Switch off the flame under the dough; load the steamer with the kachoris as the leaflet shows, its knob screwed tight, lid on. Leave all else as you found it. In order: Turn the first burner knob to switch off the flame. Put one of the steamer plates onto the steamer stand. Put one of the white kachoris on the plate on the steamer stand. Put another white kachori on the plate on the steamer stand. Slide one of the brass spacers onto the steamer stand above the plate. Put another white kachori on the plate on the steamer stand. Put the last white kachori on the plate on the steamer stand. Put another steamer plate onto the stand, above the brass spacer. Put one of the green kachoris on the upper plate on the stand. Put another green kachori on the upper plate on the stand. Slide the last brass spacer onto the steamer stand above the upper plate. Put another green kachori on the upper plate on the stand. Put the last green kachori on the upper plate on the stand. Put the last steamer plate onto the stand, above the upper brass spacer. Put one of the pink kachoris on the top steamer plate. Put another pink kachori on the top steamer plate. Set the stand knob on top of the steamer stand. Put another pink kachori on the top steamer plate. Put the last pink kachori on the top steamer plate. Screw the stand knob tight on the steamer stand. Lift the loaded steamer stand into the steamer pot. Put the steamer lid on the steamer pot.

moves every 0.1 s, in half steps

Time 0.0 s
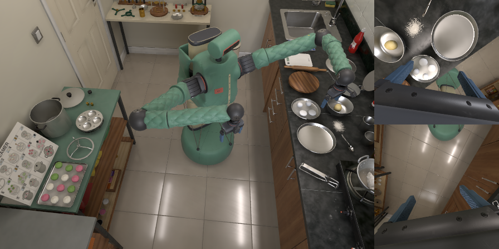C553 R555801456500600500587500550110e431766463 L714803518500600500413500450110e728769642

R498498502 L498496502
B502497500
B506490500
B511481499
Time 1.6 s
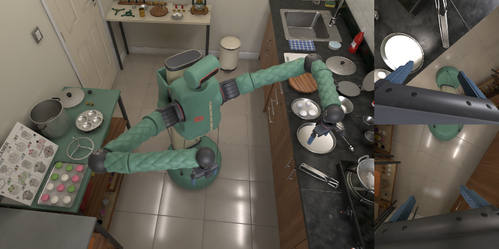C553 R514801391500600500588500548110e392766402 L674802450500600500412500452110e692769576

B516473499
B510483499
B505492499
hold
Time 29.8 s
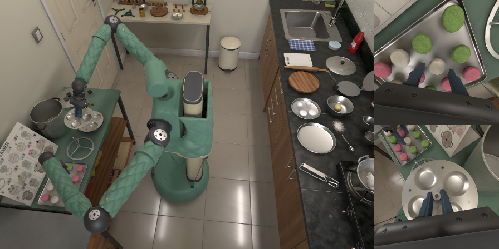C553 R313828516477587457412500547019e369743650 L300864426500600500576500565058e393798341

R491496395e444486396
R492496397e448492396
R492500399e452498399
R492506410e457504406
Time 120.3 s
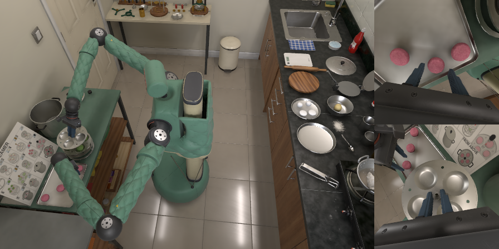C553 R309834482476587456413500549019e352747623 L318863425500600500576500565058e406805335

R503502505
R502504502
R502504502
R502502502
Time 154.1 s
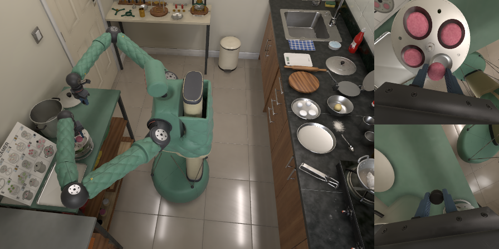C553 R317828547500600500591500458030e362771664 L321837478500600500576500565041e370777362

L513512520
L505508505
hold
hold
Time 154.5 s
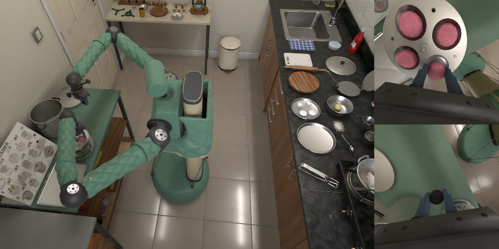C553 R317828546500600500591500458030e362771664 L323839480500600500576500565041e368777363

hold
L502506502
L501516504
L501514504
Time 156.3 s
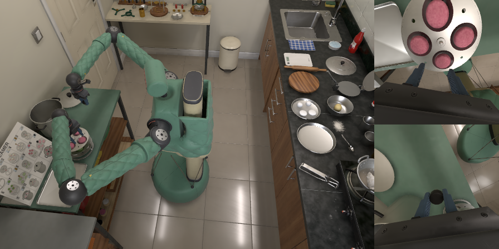C553 R317828546500600500591500458030e362771664 L322833474516599496544496590057e369774363

R490496411 L486496437502448476500
R488496389e437490403 L485498433502448476500
R488498387e441490399 L485498433502446474500
R489496391e446494398 L486498435500446474500
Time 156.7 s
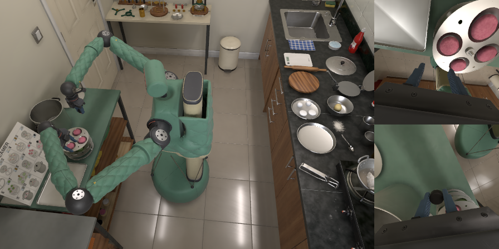C553 R314828524500600501591500458030e351768645 L318833460534594508505489599057e377779355

R489496393e450498397 L486496439500446476500
R489496395e454502395 L483496441500448476500
R489498393e459502392 L484498439500448476505
R487498391e461504388 L483500443502448476500
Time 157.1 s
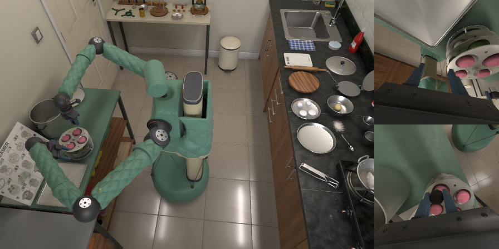C553 R312828500500600501591500458030e342766622 L314833446545586525463492593057e385785348

R488500399e468510398 L484504451504448478523
R492512426e474516421 L485512467507446479500
R496522461 L488522486511446482529
R500518488 L492532509515446484500
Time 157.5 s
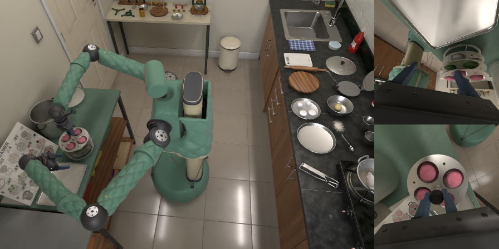C553 R309831483500600501591500458030e337767607 L311836438543576548428497570102e393792342

R502512500 L494542525516448486500
L496552536520446487500
L495556542522446489500e529538482
L497558544522446491500e533532483
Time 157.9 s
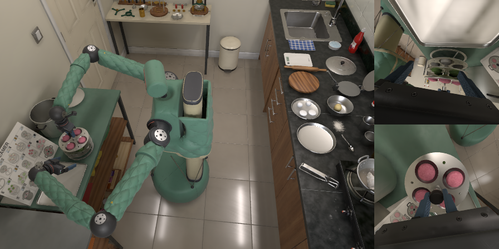C553 R309833483500600500591500458030e337768606 L309848444526564573407498536110e402801337

L497556546519450493500e527536486
L496552548515462494500e511538492
L498544548511474496500e492528501
L503536545504486499500
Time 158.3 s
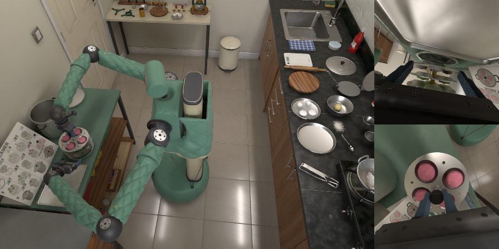C553 R309833483500600500591500458030e337768606 L308859454506554584400500507110e406808335

L505528541
L504522537
L503518533
L504514525
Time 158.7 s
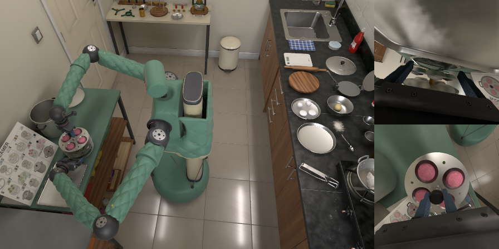C553 R309833483500600500591500458030e337768606 L308865462504553585400500505110e401808337

L504508515
L503500509
hold
hold
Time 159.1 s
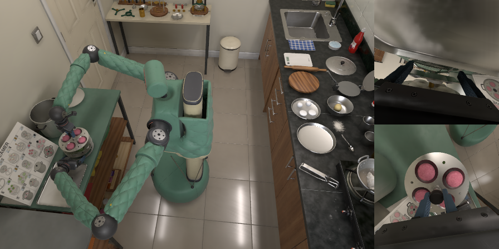C553 R309833483500600500591500458030e337768606 L308867464504553585400500505110e400808337

hold
R502498500
R500500498
R500504498
R502506500
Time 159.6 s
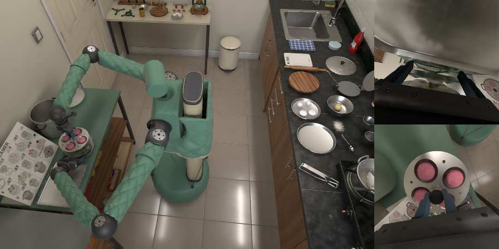C553 R309834482500600500591500458030e336769606 L308867464504553585400500505110e400808337

R504504503
R502502502
R502500502
hold
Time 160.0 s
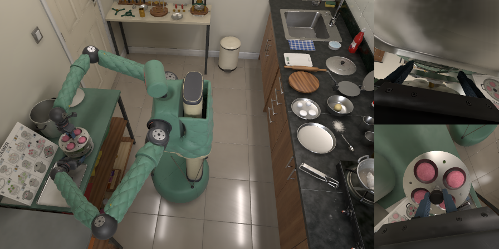C553 R309835482500600500591500458030e336769606 L308867464504553584400500505110e400808337

hold
hold
R502500500
R502502500
R502504502
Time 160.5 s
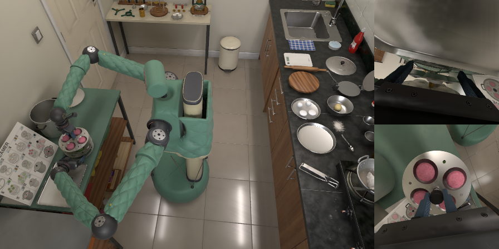C553 R309836482500600500591500458030e336770606 L308867464504553584400500505110e400808337

R504502503500506500500
R504502503500544500500e500494488
R504502503500586500500
R504502503500606500500e509470483
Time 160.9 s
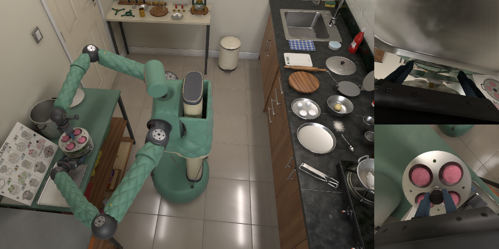C553 R309836482500600500566500425029e337766605 L308867464504553584400500505110e400808337

R504502503500610500500
R504502503500612500500e513464480
R504502503500610500500
R504502503500610500500e514464476
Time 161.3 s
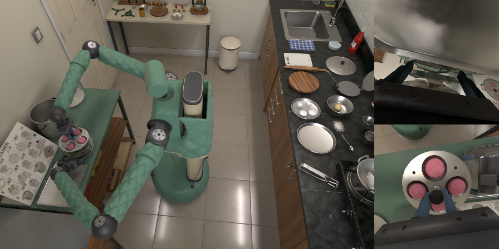C553 R309836482500600500499500400029e341757603 L308867464504553584400500505110e400808337

R504502503500610500500
R504502503500612502500e517460472
R504502503500610502500e519458469
R504502503500610500500
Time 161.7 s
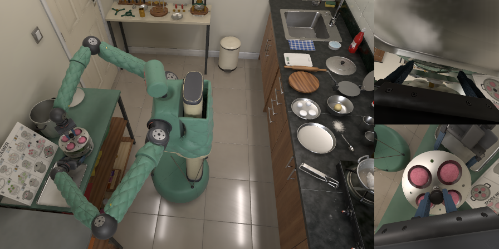C553 R309836482500600500420500440030e346746599 L308867464504553585400500505110e400808337

R504502503500610500500e522460463
R504502503500610502500
R504502503500608502500e527456456
R502502502500610500500
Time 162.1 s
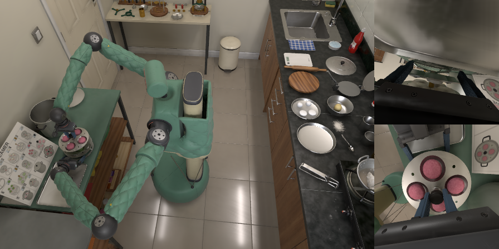C553 R309836482500600500401500517030e353735593 L308867464504553585400500505110e400808337

R502502502500610500500e531456446
R502502502500612502500
R502502502500610500500 L502498500
R502502502500610500500e537462433
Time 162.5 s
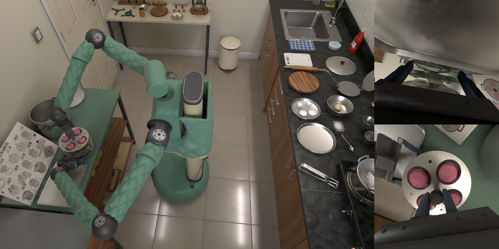C553 R309836482500600500445500584030e362724584 L308867464504553585400500505110e400808338

R502502502500612500500
R504502503500610500500
R502502502500610500500e543470420
R502502502500608500500
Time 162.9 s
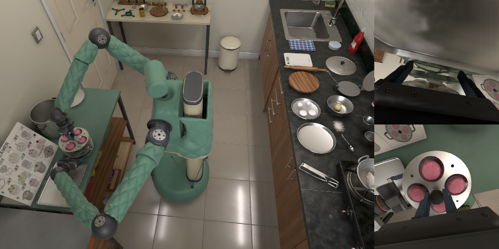C553 R309836482500600500513500599030e374714570 L308867464504553585400500505110e400808338

R502502502500610500500
R502502502500604500500
R502502502500604500500e533492424
R502502502500600500500e515500448
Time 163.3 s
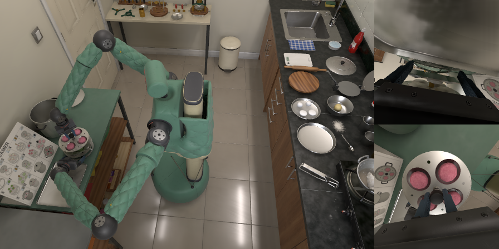C553 R309836482500600500585500552029e385708555 L308867464504553585400500505110e399808338

R502502502500598500500e498508473
R502502502500574500500e490512484
R502502502500536500500
hold
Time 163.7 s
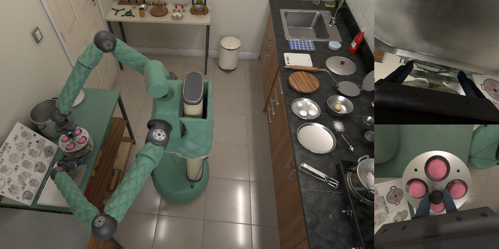C553 R309836482500600500599500512029e387707553 L308867464504553584400500505110e399808338

hold
R502502502500500500514
hold
hold
hold
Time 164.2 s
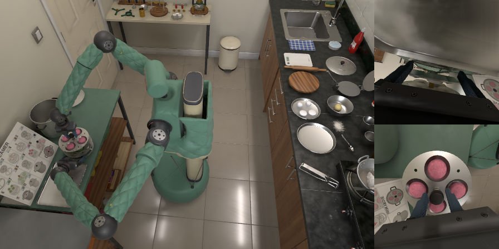C553 R309837482500600500599500512043e386708552 L308867464504553584400500505110e399808338

R504498503500490500500e471516514
R506496503500452500500e425538577
R504496503500414500500e402554606
R497498506500394500500
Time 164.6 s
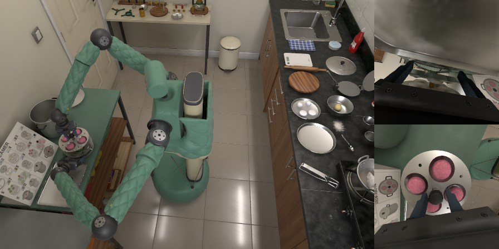C553 R309837482500600500590500545044e376712567 L308867464504553584400500505110e399808338

R500498500500390500500
R505498497500390500500
R504496501500390502500
R504496503500392500500
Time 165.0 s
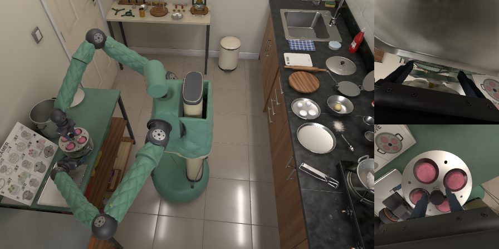C553 R309837482499600500528500596044e364722581 L308867464504553585400500505110e400808337

R502498502500390500500e442566543
R502500502500390500500
R502498502500392500500e450566532
R504498501500388500500
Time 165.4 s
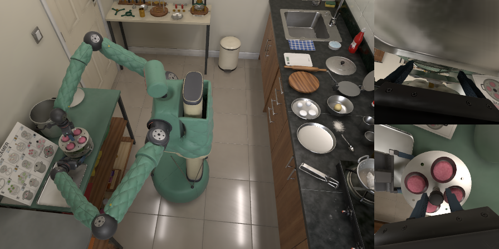C553 R309837482499600500448499586044e354734592 L308867464504553584400500505110e400808337

R504496501500390500500e455566525
R504498503500390500500
R502498502500390500500e461564518
R502498502500390498500
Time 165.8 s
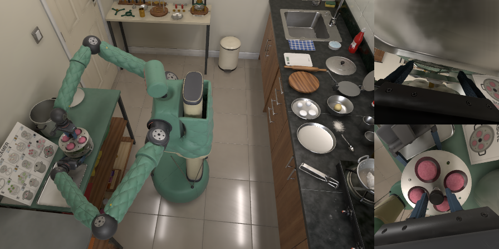C553 R309837482499600500402499519044e346746599 L308867464504553584400500505110e400808337

R502498500500392498500e468560509
R502498500500392500500
R504496501500388502500
R504498503500390500500e473556506
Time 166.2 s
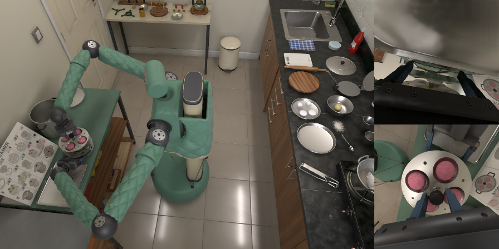C553 R309837482499600500419499441044e341757603 L308867464504553585400500505110e400808337

R502498502500390500500
R502496502500390500500e478552500
R502498502500390500500
R504498501500392500500e480548497
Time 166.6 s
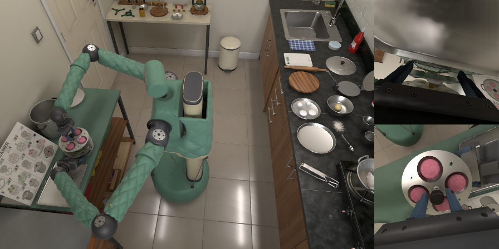C553 R309837482500600500489500401044e337767606 L308867464504553584400500505110e400808337

R502498500500390500500
R502498502502390500500e485542495
R502498502502390500500
R504496501500388500500
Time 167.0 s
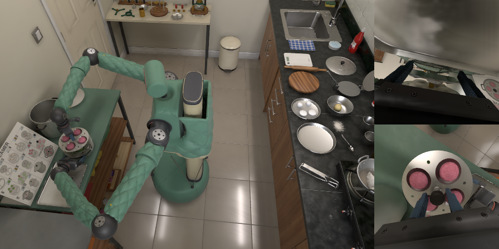C553 R309837482500600500566500425044e334775606 L308867464504553584400500505110e400808337

R504498501500398500460e487538494
R502498502500436500460
R502496502500476500460
R502496502500496500465
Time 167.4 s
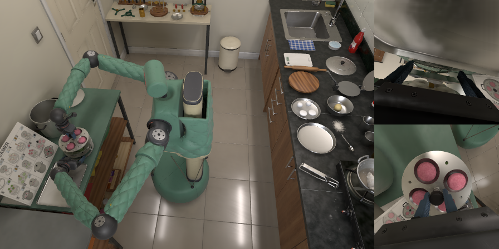C553 R309837482500600500594500465030e333779607 L308867464504553584400500505110e400808337

R502498502500508502500
R502498502500546502500
R502498502500588500500e504482488
R502498502500608500500
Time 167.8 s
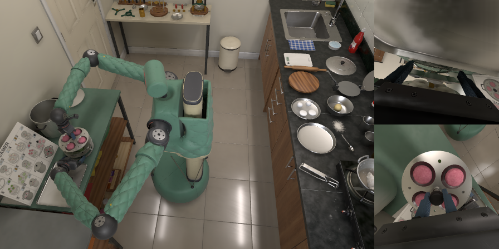C553 R309837482500600500577500436029e334776606 L308867464504553584400500505110e400808337

R502498502500610500500
R502498502500610500500e507470483
R502498502500612500500
R502498502500610500500e511464484
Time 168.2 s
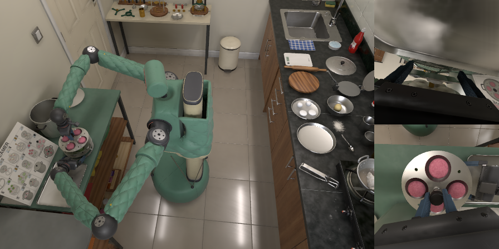C553 R309837482500600500515500401028e336769605 L308867464504553584400500505110e400808337

R502498502500610500500
R502498502500610502500
R502498502500612502500e511466480
R502498502500610500500
